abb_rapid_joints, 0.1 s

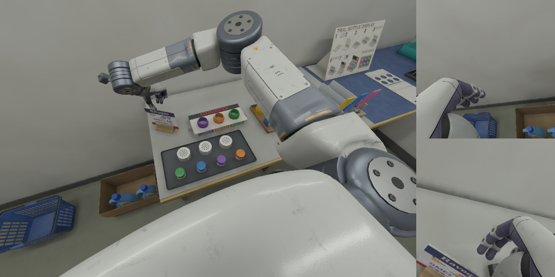R joints 99 8 -109 80 -113 88 -66, 625 -30 172, 0 0 -100, 77 -64 0, 31, tips 15 23 125, 24 69 126, 6 69 125, -10 40 66, -21 39 60. L joints 128 68 -84 123 -91 108 -109, 420 306 451, 0 0 -100, -93 -36 0, 96, tips 15 12 123, 21 -106 124, 4 -106 125, -13 -107 122, -28 -104 102. Torso joints 756. Base. Head -26 57. Camera 113 -31 604, 49 -24 -84, -44 -90 0
T_ROB_R: MoveAbsJ [98.6,8.4,-109.0,80.3,-112.9,88.2,-66.0], vmax, fine, tool0;
T_ROB_R: g_MoveTo 30.7;
T_ROB_R: Set_thumb [15.1,23.5,124.5];
T_ROB_R: Set_index [23.8,68.9,125.5];
T_ROB_R: Set_middle [6.4,69.4,125.5];
T_ROB_R: Set_ring [-10.0,40.4,65.9];
T_ROB_R: Set_little [-21.4,39.1,59.6];
T_ROB_L: MoveAbsJ [128.4,67.9,-83.6,123.3,-91.1,107.7,-108.7], vmax, fine, tool0;
T_ROB_L: g_MoveTo 96.0;
T_ROB_L: Set_thumb [15.0,12.0,123.1];
T_ROB_L: Set_index [21.1,-105.7,124.2];
T_ROB_L: Set_middle [4.0,-106.2,125.3];
T_ROB_L: Set_ring [-12.6,-106.9,121.5];
T_ROB_L: Set_little [-28.2,-104.4,102.2];
Set_torso [756.3];
Set_base [0.0,0.0,0.0];
Set_head [-26.1,57.0];

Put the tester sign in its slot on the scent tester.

T_ROB_R: MoveAbsJ [98.0,8.0,-109.3,79.9,-113.2,87.9,-65.6], vmax, fine, tool0;
T_ROB_R: g_MoveTo 20.0;
T_ROB_R: Set_thumb [15.6,29.8,123.0];
T_ROB_R: Set_index [23.3,65.0,124.5];
T_ROB_R: Set_middle [6.4,65.5,124.0];
T_ROB_R: Set_ring [-10.1,40.4,65.8];
T_ROB_R: Set_little [-21.2,39.1,59.1];
Set_base [-0.1,-0.2,0.0];
